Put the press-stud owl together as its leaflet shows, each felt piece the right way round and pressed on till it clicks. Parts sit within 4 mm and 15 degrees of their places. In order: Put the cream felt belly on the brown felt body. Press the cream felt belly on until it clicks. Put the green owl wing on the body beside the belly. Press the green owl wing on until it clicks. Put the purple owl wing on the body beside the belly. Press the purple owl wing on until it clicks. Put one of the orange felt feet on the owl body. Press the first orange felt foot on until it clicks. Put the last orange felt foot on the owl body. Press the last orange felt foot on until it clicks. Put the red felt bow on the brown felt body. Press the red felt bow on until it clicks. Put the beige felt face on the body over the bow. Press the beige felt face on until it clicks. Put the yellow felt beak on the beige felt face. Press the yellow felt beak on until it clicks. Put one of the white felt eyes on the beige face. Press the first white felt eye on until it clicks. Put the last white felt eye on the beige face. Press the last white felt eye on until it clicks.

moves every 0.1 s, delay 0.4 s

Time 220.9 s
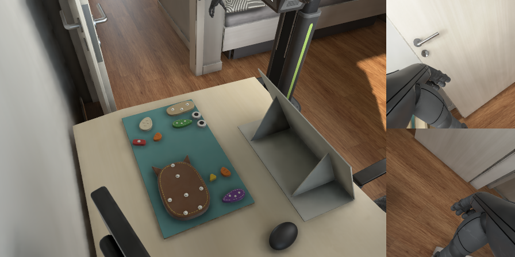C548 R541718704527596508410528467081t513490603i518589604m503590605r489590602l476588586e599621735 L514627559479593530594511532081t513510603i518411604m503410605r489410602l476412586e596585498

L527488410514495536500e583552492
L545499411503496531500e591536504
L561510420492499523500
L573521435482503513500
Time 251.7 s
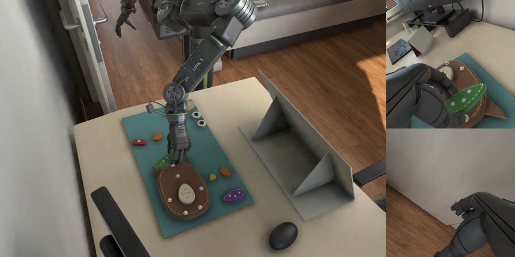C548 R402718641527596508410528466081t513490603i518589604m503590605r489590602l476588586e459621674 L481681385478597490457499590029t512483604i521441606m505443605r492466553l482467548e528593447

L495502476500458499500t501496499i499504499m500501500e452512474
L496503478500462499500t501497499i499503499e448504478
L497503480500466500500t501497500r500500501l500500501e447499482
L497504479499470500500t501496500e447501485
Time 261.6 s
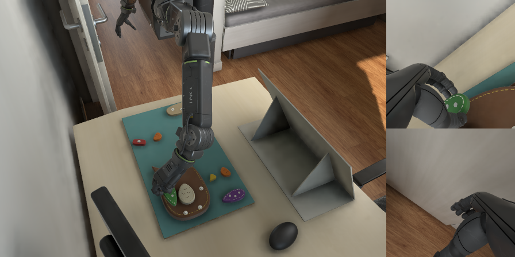C548 R402718641527596508410528466081t513490603i518589604m503590605r489590602l476588586e459620674 L478683360500600500586500551031t514485604i519443605m505440606r491466548l482466544e498597430

hold
hold
L499509501500501500500
L499518501
L499522501
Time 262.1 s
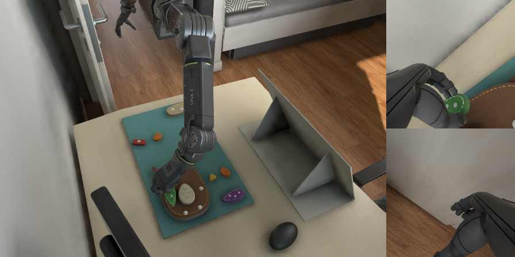C548 R402718641527596508410528466081t513490603i518589604m503590605r489590602l476588586e459620674 L479683360500600500590500544031t513485605i519443605m505440605r492465548l482466543e498599430

L499520501500501500500
L499515501t498487497r500499499l500499499
L500509501
L500504500
L500502500
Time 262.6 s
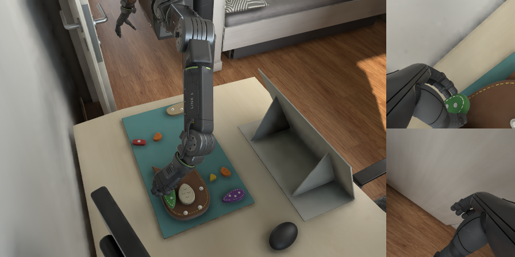C548 R402718641527596508410528466081t513490603i518589604m503590605r489590602l476588586e459620674 L478687360500600500590500543031t513485605i519443605m505440605r492465548l482466543e499602429

hold
hold
hold
Lt500493499i500502499m500504499
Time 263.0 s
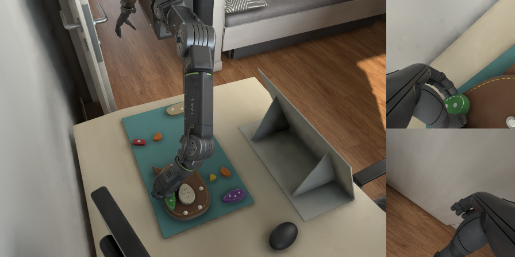C548 R402718641527596508410528466081t513490603i518589604m503590605r489590602l476588586e459620674 L478691361500600500590500543031t512485604i519443605m505440605r492464547l482465543e499605428

L500500500t500499500i500499500m500500501
Lt500501500m500499500
Lt499501500i500498500m500498500
L500501500t499502500i500498500m500498499
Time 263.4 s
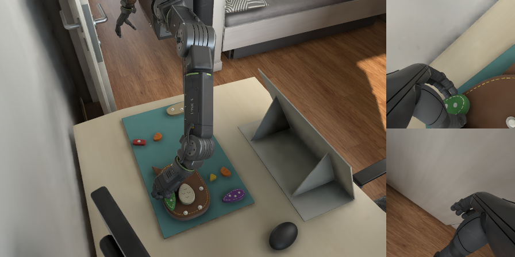C548 R402718641527596508410528466081t513490603i518589604m503590605r489590602l476588586e459620674 L478691361500600500590500543031t512486604i519443605m505440605r492464547l482465542e499605428

L500500500t500503500i500497500m500497500
L500495501t500506500i500490501m500492500r500500502l500501503
L500490501t500504500r500501503
L500486501t500501500i500492500r500502506l501502505
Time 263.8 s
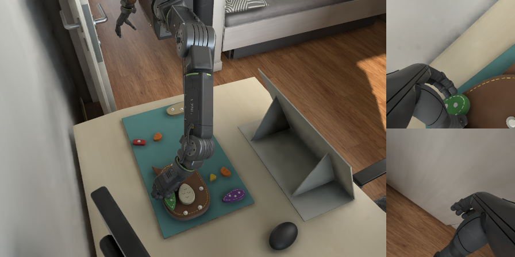C548 R402718641527596508410528466081t513490603i518589604m503590605r489590602l476588586e459620674 L478691361500600500590500543034t513487604i519442605m505439605r492464547l482465542e499605428

L500486500r500500504l500501503
L500489500r500500503l500500502
Lr500500502l500500501
Ll500500501
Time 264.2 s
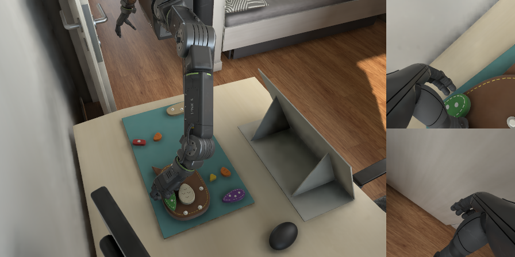C548 R402718641527596508410528466081t513490603i518589604m503590605r489590602l476588586e459620674 L478690360500600500590500543047t512492604i520433606m505432605r492465549l482465545e499604428

Lr500500502l500500501
L500499501l500500501
Lr500500501l501501502
Lt500497500i500503500m500503500
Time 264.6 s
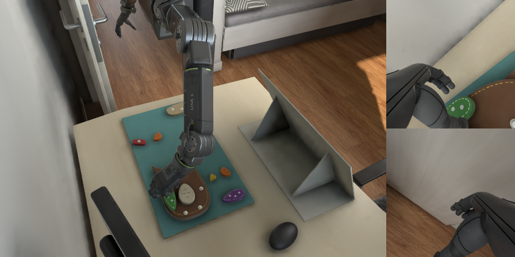C548 R402718641527596508410528466081t513490603i518589604m503590605r489590602l476588586e459620674 L478687360500600500590500543049t512491604i520430605m505430605r492465553l482466548e499602429

L501499499t500491500i500509500m500508500
L502498497t500488500i500512500m500512500
L502498496t500488500i500512500m500512500
L502499496t500490500i500511500m500512500
L502500496t500490500i500510500m500505500
L502500495t500497500i500505500m500505500
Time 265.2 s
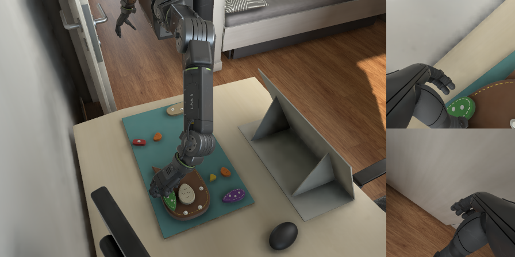C548 R402718641527596508410528466081t513490603i518589604m503590605r489590602l476588586e459620674 L478687360500600500590500543043t512489604i520433605m505433605r492466555l482467550e499602429

L503501495t500497500i500503500m500504500
L503502495m500502500
L503503495t501494498i500504499m500503498r500500499l500500499
L502504496t500499500i500501500m500501500r500501500l500499500
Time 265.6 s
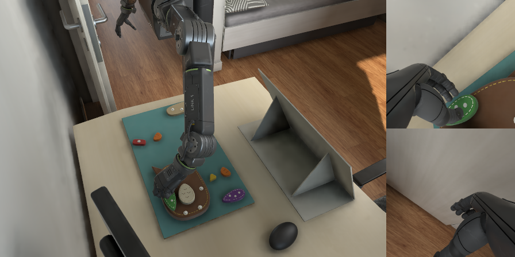C548 R402718641527596508410528466081t513490603i518589604m503590605r489590602l476588586e459620674 L479686359500600500590500543015t512475604i520448605m505447605r492466555l482467550e499603428

L501507497t500496499i500502499m500503499l500500499
L501510499t500501501i500499501m500500501r500500501l500500501
L501512500t500498500i500501500m500501500l500501500
L500512500t501494498i499503499m500502499r500499498l500500499
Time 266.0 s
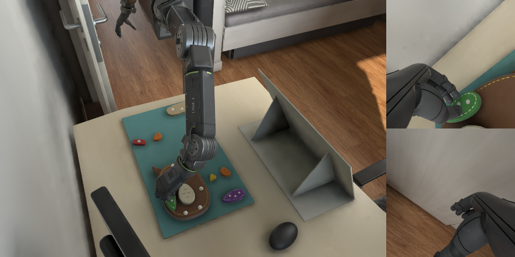C548 R402718641527596508410528466081t513490603i518589604m503590605r489590602l476588586e459620674 L480687357500600500590500543008t513472604i520451605m505450605r492466555l482467550e499606428

Lt500501500i500498500m500499500r499500500l500499500
L501511500t500502501l500499500
Li501496501r500500501l500500501
L501510500i501497501
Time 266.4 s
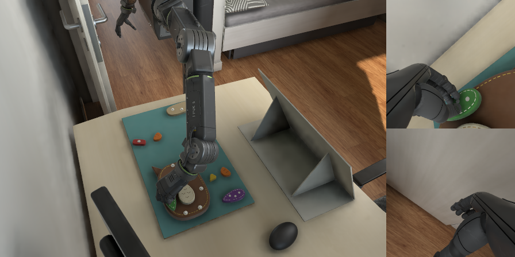C548 R402718641527596508410528466081t513490603i518589604m503590605r489590602l476588586e459620674 L480689356500600500590500543005t513470604i520452605m505452605r492466555l482467550e499609427

Lt500498500i500501500m500502500r500500499l500500499
Lt501494498i499503499m500504498r500500497l501500498
L501508500r500500498
L500497500t500503500i500495501m500495501
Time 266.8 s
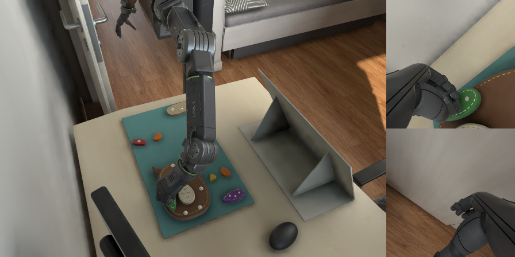C548 R402718642527596508410528466081t513490603i518589604m503590605r489590602l476588586e459620674 L480690356500600499590500543003t513467603i519453604m505452605r491466555l482467550e500610427

L501485500501499500500t499522503i502478503m500478503r500500501l500500501
L512479501502491501500t499535502i501468502m500469502r500500502e497475505
L525478503503481502500t500530501i500473500m500474500e499471507
L537483505504472503500m500485499l500500501
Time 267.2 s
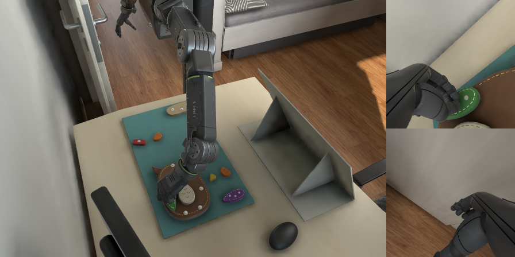C548 R402718642527596508410528466081t513490603i518589604m503590605r489590602l476588586e459621674 L480690357500600500590500543000t513465602i519454604m505455603r492466553l482467548e500610427

L542489506504468504500i500495499
L544495505504466504500
L545498506504466504500
L545500506504466504500
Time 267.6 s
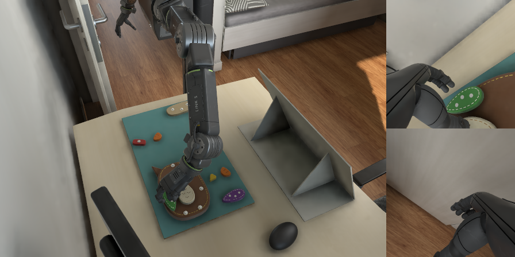C548 R402718641527596508410528466081t513490603i518589604m503590605r489590602l476588586e459621674 L484685357499600502585500553060t513496605i520424606m505424606r492466555l482467549e499604428

L545501506503466504500
L545502507503466505500
L545503507502466505500
L545505507502466505500
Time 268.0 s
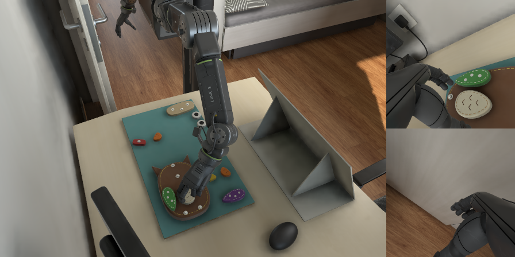C548 R402718641527596508410528466081t513490603i518589604m503590605r489590602l476588586e459620674 L498683359492600505560501580067t513500605i520421605m505421605r492466555l482467550e502597431

L545506507501467505500
L546507507501467505500
L546509507500469505500
L542510507500474504500
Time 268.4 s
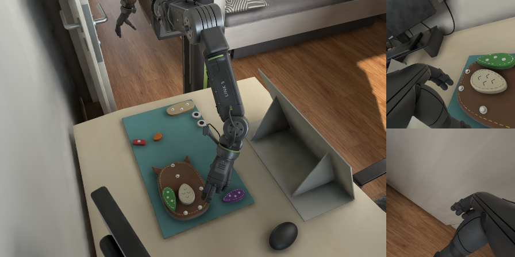C548 R402718641527596508410528466081t513490603i518589604m503590605r489590602l476588586e459620674 L512684361484599504527501596067t513500605i520421605m505421605r492466555l482467550e505595433

L535511506500480503500
L523508504500487502500
hold
L505501501
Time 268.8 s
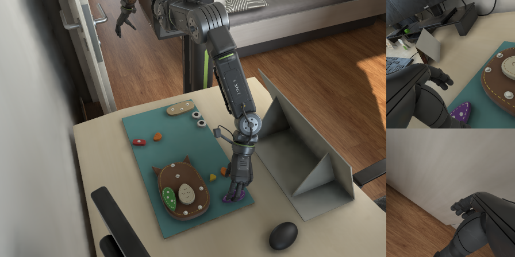C548 R402718641527596508410528466081t513490603i518589604m503590605r489590602l476588586e459620674 L526686363478598498491500600067t513500605i520421605m505421605r492466555l482467550e508595434

hold
hold
hold
L499511500t500498500i500503500m500503500
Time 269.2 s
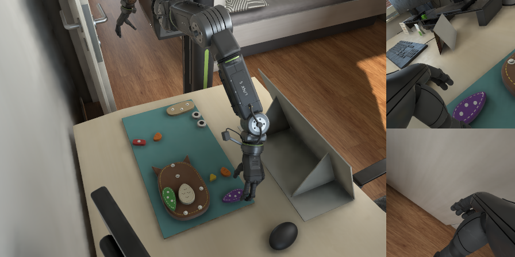C548 R402718641527596508410528466081t513490603i518589604m503590605r489590602l476588586e459620674 L534689364476597494477500597067t513500605i520421605m505421605r492466555l482467550e510597434

L499521500500500499500t500493500i500509500m500508500
L499526500t500489500i500512500m500512500
L499524500t500489500i500512500m500512500
L499518500t500490500i500512500m500512500
L499512501t500490500i500505500m500505500
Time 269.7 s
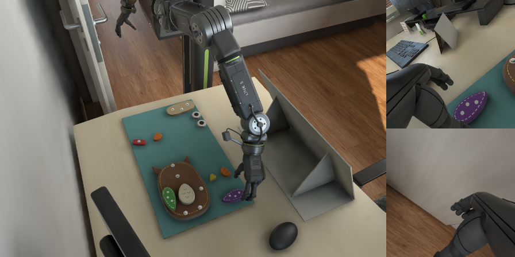C548 R402718641527596508410528466081t513490603i518589604m503590605r489590602l476588586e459620674 L534689364476597494477500597067t513500605i520421605m505421605r492466555l482467550e510598434

L499506501499499500500t500492500i500505500m500505500
Lt500501500i500501500m500501500
Lt500498499i499505499m500503499
L500502500t500493499i499507499m500504499r500500498l500500498
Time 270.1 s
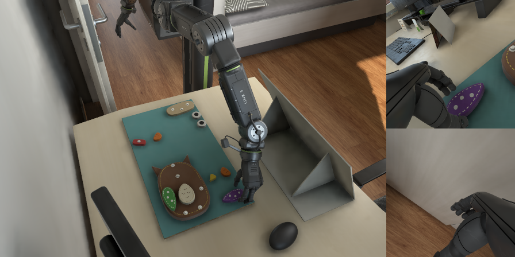C548 R402718641527596508410528466081t513490603i518589604m503590605r489590602l476588586e459620674 L534697364477597494477500597040t513488605i520436605m505435605r492466555l482467550e511603433

Lt500491498m500504499
Lt500488498i499508499m500505499r500500497l501500498
Lt501487497i499509498m500506498l501499498
Li499510498r500500498
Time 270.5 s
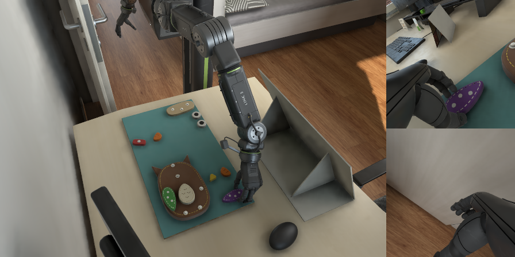C548 R402718641527596508410528466081t513490603i518589604m503590605r489590602l476588586e459620674 L534698364477597493476501597034t513485605i520438606m505439605r492466555l482467550e512604433

L499499501t501488498r500500498l500500498
L499489501m500505499r500500498l500500498
L498477501501498500500e494481503
L492466502500488500500r500500498l500500498e492465508
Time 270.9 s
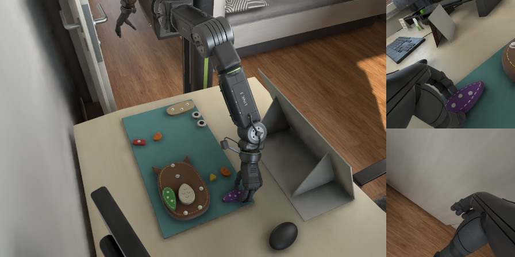C548 R402718641527596508410528466081t513490603i518589604m503590605r489590602l476588586e459620674 L534698364477597493476501597030t513483604i520440605m505442605r492466553l482467548e512604433

L485463503500476500500t501488498m500507498r500500498e488456512
L478467506500467500500t500491499i500504500m500506499r500499498l500499498e470457506
L475475508501462500500t500495499i500502500m500504499e445466497
L472483510502459501500t500497499i500501500m500503499e421479490
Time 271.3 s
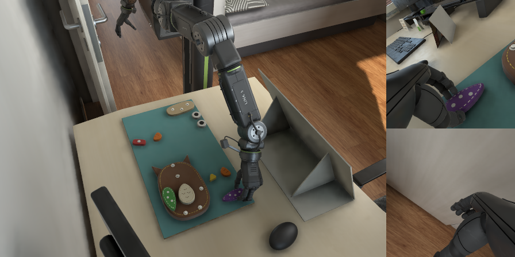C548 R402718641527596508410528466081t513490603i518589604m503590605r489590602l476588586e459620674 L534696364477597493476501597025t513481604i520444605m505443605r492466550l482466545e511602433

L470490509502456501500t500498499i500499500r499499501l500500501
L468495509502454501500t500499500r500500502l500501502
L467497509501453500500t500499500m499502499r500500503l500501503e429506497
L467499509501452500500t500499500e448507500
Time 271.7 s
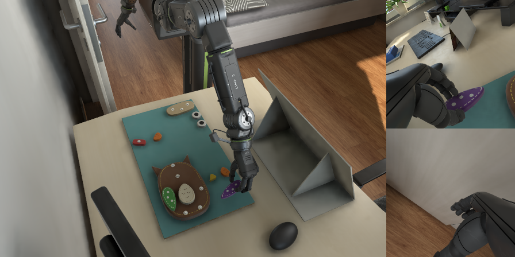C548 R402718641527596508410528466081t513490603i518589604m503590605r489590602l476588586e459620674 L529685364480597486447502585024t513480604i520445605m506443605r492465548l482466543e503589435

L468499508500452500500t500499500r500500502l501500502e469505501
L469499507500452500500r500500502l501500502e488505499
L468499507500452500500e502507496
L470500506500457499500m501501500r500501502e509510494
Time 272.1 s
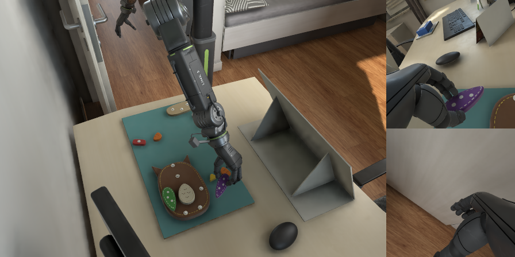C548 R402718641527596508410528466081t513490603i518589604m503590605r489590602l476588586e459620674 L521682366487597480417500556025t513482604i520445605m506443605r492465549l482466545e477587432

L472501505499463499500t499499500l500500501e511513493
L480500503499475499500e509511494
L489499502499485500500
hold
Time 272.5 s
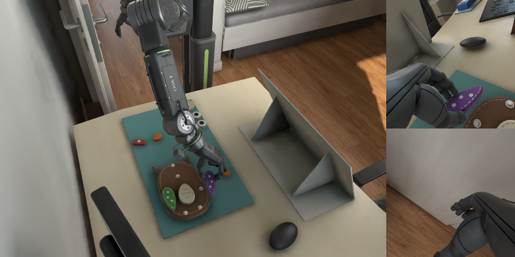C548 R402718641527596508410528466081t513490603i518589604m503590605r489590602l476588586e459620674 L510682369499597477400499500027t513483605i520444605m505442605r492465552l482466547e469589432

Lt500498499
L500499500r500500501
Ll500501501
Lt501496500i500501500m499503499
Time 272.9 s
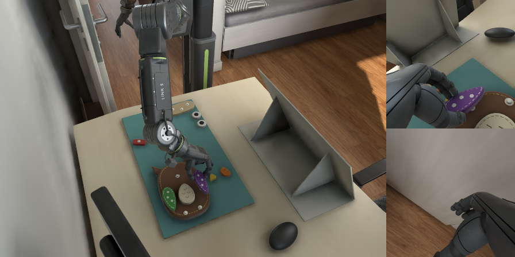C548 R402718641527596508410528466081t513490603i518589604m503590605r489590602l476588586e459620674 L503683370508597477405500468028t512483605i520444605m506442605r492466554l482466548e472592430

L500502500498501497500t501491499i500503499m499505498r500499498l500500499
L500506501495502493500t501490499i500504499m500506498r500500497l501500498
L500510502491503489500t501492499
L500514503489504487500t500495499i500501500m500504499r500500498l500500498e472512501
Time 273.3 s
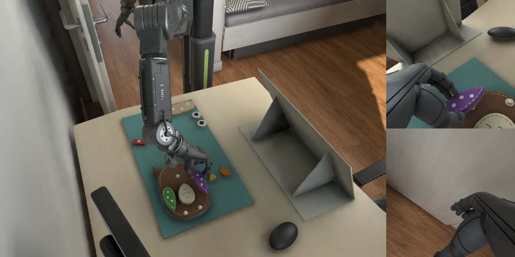C548 R402718641527596508410528466081t513490603i518589604m503590605r489590602l476588586e459620674 L502683370508597477406500466028t513483604i520444605m506442606r492466554l482467549e472592430

L500516503489504488500t499497500i500498501r500500498e475515500
L501517503492503491500t499498500i500497501m500504499r500499499l500499499e480517499
L500516502495501495500m500504499e486515499
L501513501t499497499i500499500m500503499r500500501l500500501e493512498
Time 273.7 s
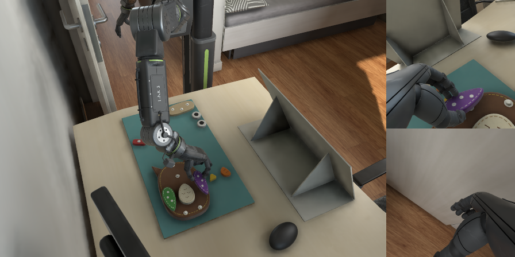C548 R402718641527596508410528466081t513490603i518589604m503590605r489590602l476588586e459620674 L502684370513595473406504467024t514481604i520447604m505442605r492466552l483467547e468594430

Lt499497499r500500502e497508498
L501504501499500500500l500500502
hold
Lt499493499i499502500m500506498
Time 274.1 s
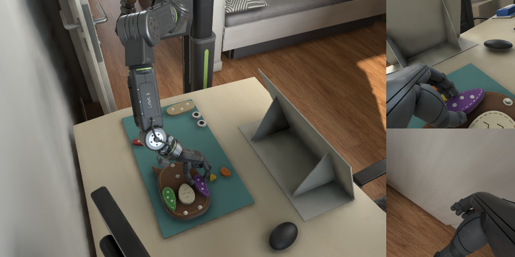C548 R402718641527596508410528466081t513490603i518589604m503590605r489590602l476588586e459620674 L503689371523590463405511470028t513484605i520445605m505441606r492466551l482466546e461599430

Lt499490499i499503500m500507498r499500499l500500499
Lt499489498i499504499m500508497r499500498l500500498
Lt499491499i499503500m500507498r500500498
Lt500496499i500501499m500503499r501500500l501500500
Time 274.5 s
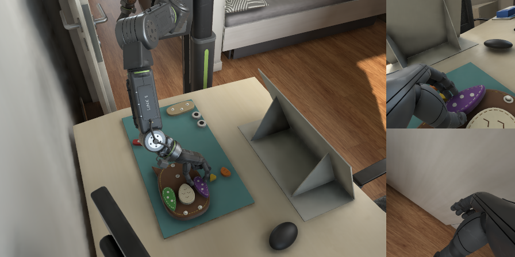C548 R402718641527596508410528466081t513490603i518589604m503590605r489590602l476588586e459620674 L503691371524589462406512469029t513484604i520445605m505441606r492466552l482466548e460600430

L501501500t500501500i500499500m500499500r501500502l500500501
Lt500501500m500499500
Lt500502500i500498500m500498500l500500501
L502500500t500502500i500497500m500498500
Lt500504500i500495501m500496500
L502496500502501502500i500494501
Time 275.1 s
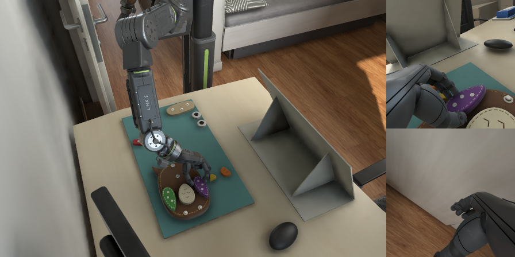C548 R402718641527596508410528466081t513490603i518589604m503590605r489590602l476588586e459620674 L503691371524589462406512469029t514484605i521445605m505440606r492466551l482466546e460600430

L502490500505502505500t500501500i500493500m500497499l500500501
L502486499510503509500t499499500r499500501
L503484499514503514500i499497500r499500502l500501502
L503488499513503514500l500500501
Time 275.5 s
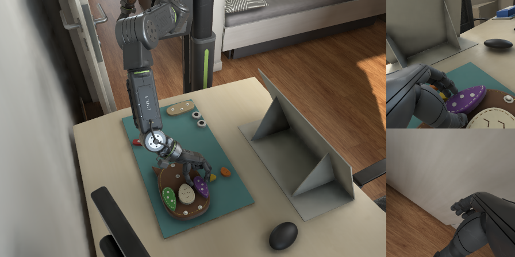C548 R402718641527596508410528466081t513490603i518589604m503590605r489590602l476588586e459620674 L503691371523589462406512469034t514486605i521443605m505438606r492466553l482466548e460600430

L502493499509502510500t500499500l500500501
Lt500499500
Lm500501500r500500501
hold
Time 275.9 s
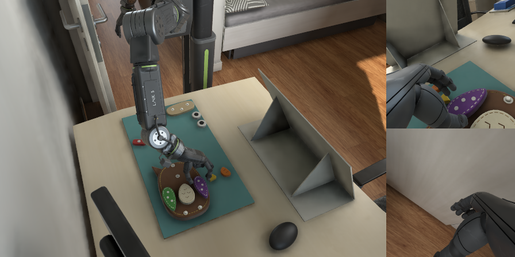C548 R402718641527596508410528466081t513490603i518589604m503590605r489590602l476588586e459620674 L503688371517593467404508472040t513488605i521435605m505434605r492466553l482466548e467595430

hold
L502500498503505501500t500499500i500501500m500501500
L502501496506510501500t500493500i500507500m500506500
L503502494509514501500t500488500i500512500m500512500
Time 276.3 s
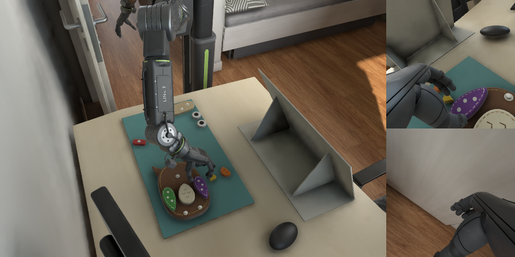C548 R402718641527596508410528466081t513490603i518589604m503590605r489590602l476588586e459620674 L503686371506597477403500474040t513487605i520435605m505434605r491466555l482467550e474593430

L503503493510515501500t500488500i500513500m500512500
L503503492511516501500t500491500i500506500
L503502492511516501500t500496499i500503499m500502499r500500499
L503502493511516501500t500499500i500503500m500502500r500501500
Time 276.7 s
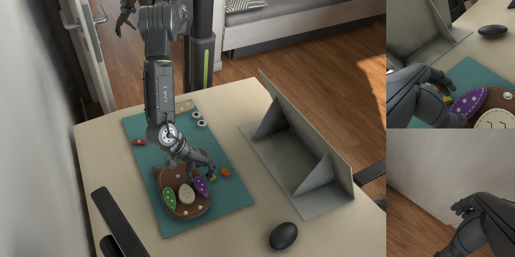C548 R402718641527596508410528466081t513490603i518589604m503590605r489590602l476588586e459620674 L503686370505598479402500478036t513485605i520437606m505437605r492466555l482467550e475593430

L503503493510515500500i500501500m500501500
L502507495507511500500t500495498i500503499m500503499r500500499
L501510497t500498500i500502500m500502500r500499500
L501513499t500497500i500502500m500501500
